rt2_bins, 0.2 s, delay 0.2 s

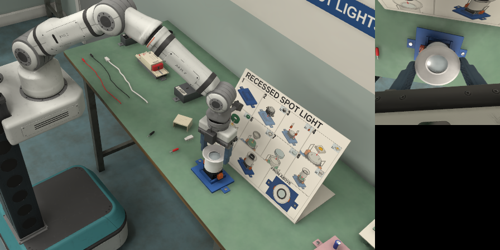R 345 -608 106, 0 0 -100, 20 -98 0, 77. Camera -342 -1278 1086, 48 56 -67, 78 -62 4

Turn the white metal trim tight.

0 128 128 128 128 128 46 87
